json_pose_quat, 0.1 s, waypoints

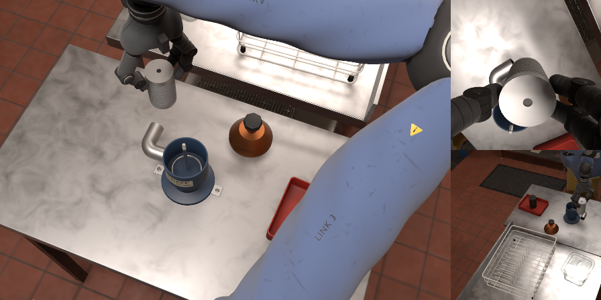R 645 -352 1131, 1 0 -100, 28 -96 0, 46, tips 0 -35 176, 15 33 178, -15 34 178. Camera 87 -288 1918, 42 -16 -90, -31 -95 2
{"arm": {"position": [0.645, -0.352, 1.131], "rotation": [0.001, 0.990, 0.142, 0.005], "gripper": 0.046, "thumb": [0.000, -0.035, 0.176], "index": [0.015, 0.033, 0.178], "middle": [-0.015, 0.034, 0.178]}}

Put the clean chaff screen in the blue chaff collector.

{"arm": {"position": [0.597, -0.355, 1.145], "rotation": [0.001, 0.991, 0.135, -0.002], "gripper": 0.031, "thumb": [0.000, -0.007, 0.166], "index": [0.015, 0.010, 0.172], "middle": [-0.015, 0.011, 0.171]}}
